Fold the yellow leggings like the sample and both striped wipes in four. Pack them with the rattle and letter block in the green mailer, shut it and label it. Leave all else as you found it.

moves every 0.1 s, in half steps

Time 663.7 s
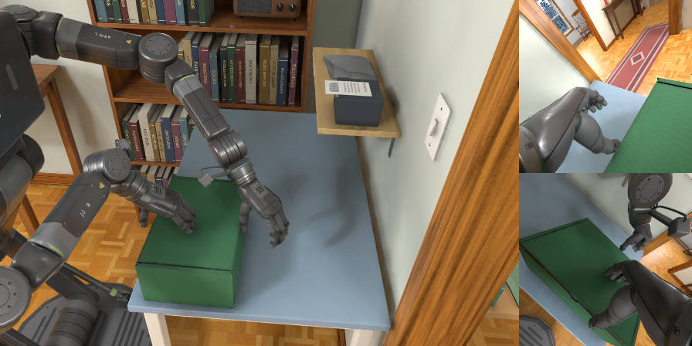C539 R447682424493599507599506515090t515495624i521599625m504599625r487600622l472599605e399644343 L502688420500599487419507558072t515497624i521410625m504410626r487409622l472409609e437610496

hold
hold
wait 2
R498496501 Lt501500499
R498490501
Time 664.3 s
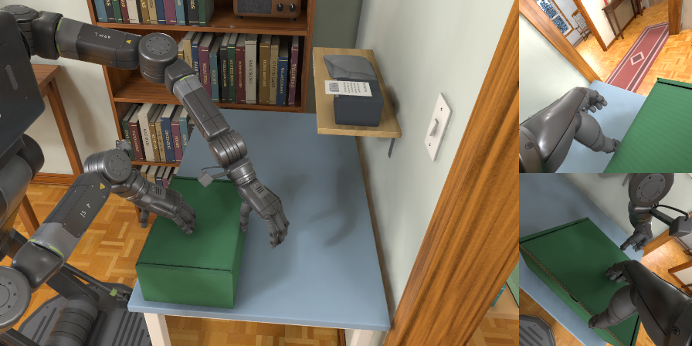C539 R447682424492599507599506515090t515495624i521599625m504599626r487600622l472599605e399644343 L502688420500599487419507558073t515498625i521410625m504410626r487409622l472409609e437610496

R498486501 Lt501499499
R498484501
R498484501e511490499
R498484501
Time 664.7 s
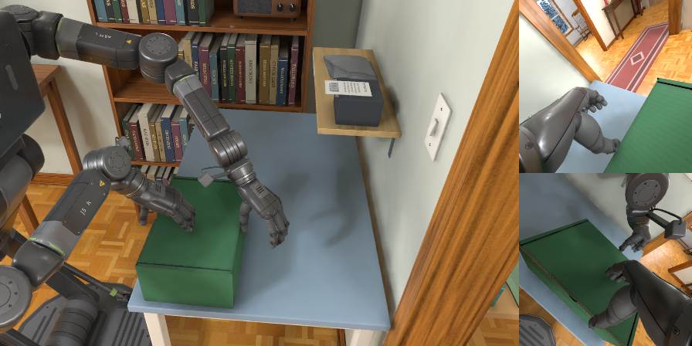C539 R447680424492599507599507515090t515495624i521599625m504599626r487600622l472599605e400643343 L502688420500599487419507558071t515496624i521410625m504410626r487409622l472409609e437610496

hold
Rm500500499 Lt500501500
hold
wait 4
R498498504
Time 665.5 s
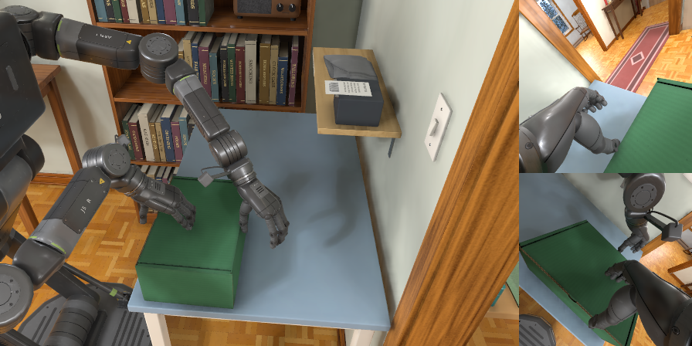C539 R447679424492599507599507515090t515495624i521599625m504599625r487600622l472599605e401643343 L502688420500599487419507558072t515497624i521410625m504410626r487409622l472409609e437610496

hold
hold
hold
L501478506
L503460510t500500501
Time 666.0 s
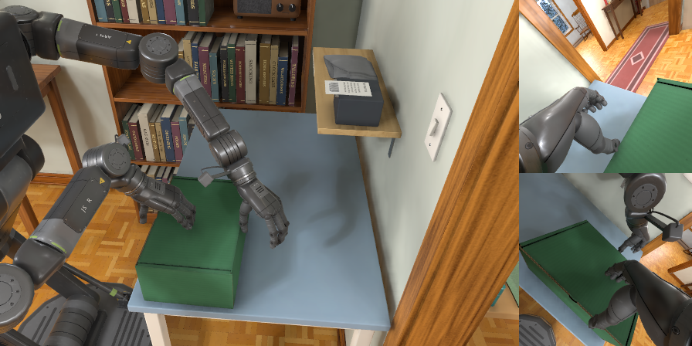C539 R447679424492599507599507515090t515495624i521599625m504599625r487600622l472599605e401643343 L502688420499599487419507558072t515497624i521410625m504410626r487409622l472409609e438610497

L508446514
L505448518499500498500t500495500i500503500m500503500r500502500l500503501
L505444536495494491500t500490500i500509500m500508500r500507500l500505501
L503444558492490482500t500490500i500505500m500506500r500511500l500504500
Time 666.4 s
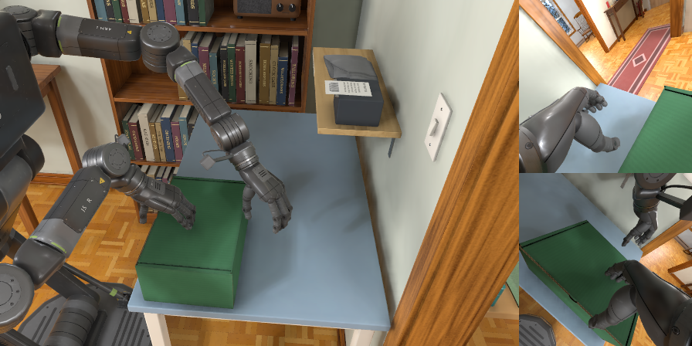C539 R447679424492599507599507515090t515495624i521599625m504599625r487600622l472599605e401643343 L504677424502599486418509557064t515492625i521414625m504414626r487412622l473413610e438604503

L504442571489488476500t500496500i500505500m500505500r500504500l500501499
L502444572487490477500t500497500i500504500m500504500r500504500l499498499
L501444571487490477500i500503500m500502499l499501498
L503446570489488476500t499500500m500502500l499495498e469514587
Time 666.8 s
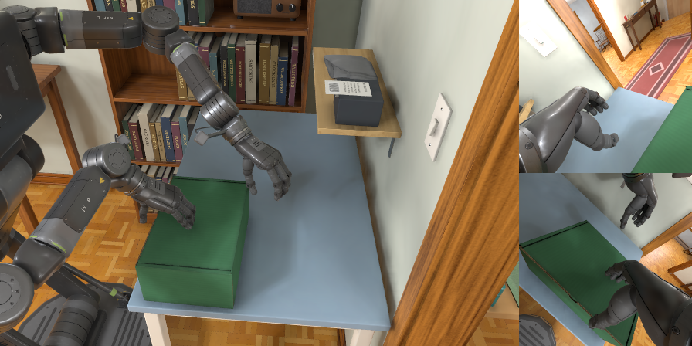C539 R447679424492599507599507515090t515495624i521599625m504599625r487600622l472599605e401643343 L506667436517597480417525550053t515487625i521419625m504419626r487418622l473417611e435601522

L503444570489488476500t500497500i500502500m500502500l500500498
L505444569488488475500t500492499i500505500m500503500r500506500l500506499
L503452563489488472500t500496500m500504500l500504500
L503460554491486468500t500496500i501505500m500505500r500506499l500505500
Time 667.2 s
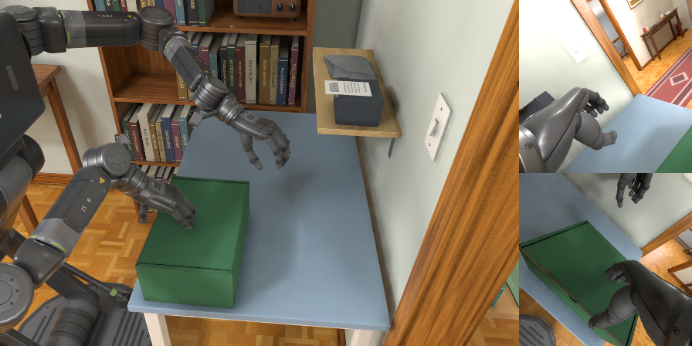C539 R447679424492599507599507515090t515495624i521599625m504599625r487600622l472599605e401643343 L508656451537589474420545539043t515481624i520424625m504422625r487424622l473421609e427606537

L503464549493486467500t500498500i501504500m500505500l500504500
L504464551492484466500t500495500i500503500m500501500
L504464548490486467500t500499500m500502500
L504464548490486467500t500496500i500503500m500502500l500501500e462544526
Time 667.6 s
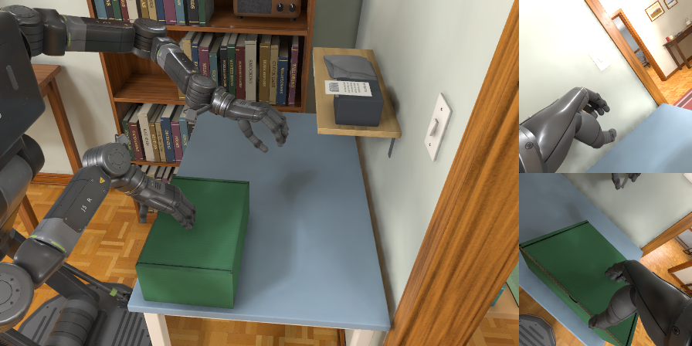C539 R447679424492599507599507515090t515495624i521599625m504599625r487600622l472599605e401643343 L509648461558577474428564528036t515478624i521428625m504426625r487427621l473424609e419617545

L504464548491486468500t500501500i500501500m500501500
L504466548493484467500i500499500
L504468548492484466500
L504466548492484466500i500499500
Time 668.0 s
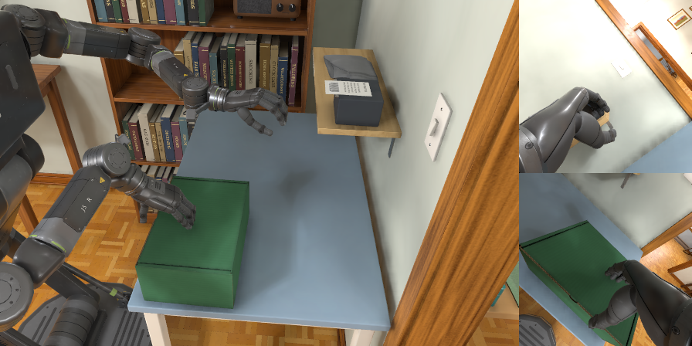C539 R447679424492599507599507515090t515495624i521599625m504599625r487600622l472599605e401643343 L511641471576561477442580517036t515478624i521428625m504427625r487427621l472425609e412625548

L503464546490486467500
L508464546492486466500e479530500
L524466546494486465500e492526491
L543468547494488462500e504524479
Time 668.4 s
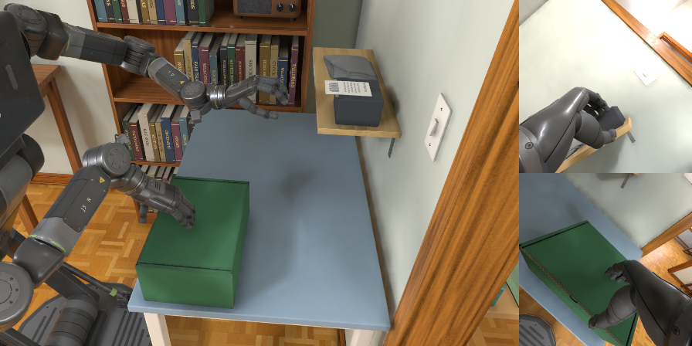C539 R447679424492599507599507515090t515495624i521599625m504599625r487600622l472599605e401643343 L514634481590540482461592508036t515479624i521428625m504427625r487427621l472425609e408631549

L552470546494488462500
L555470547494488462500
L554468545495490464500
L550468543496490465500
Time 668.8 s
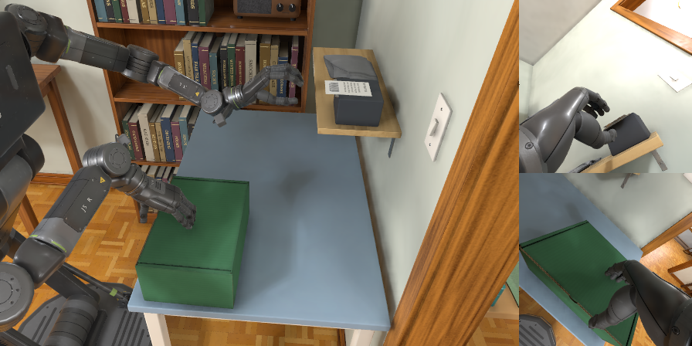C539 R447679424492599507599507515090t515495624i521599625m504599625r487600622l472599605e401643343 L526627491598516489485599502036t515479624i521428625m504427625r487427621l472425609e411635542

L529478527496494477500
L510488510
hold
hold
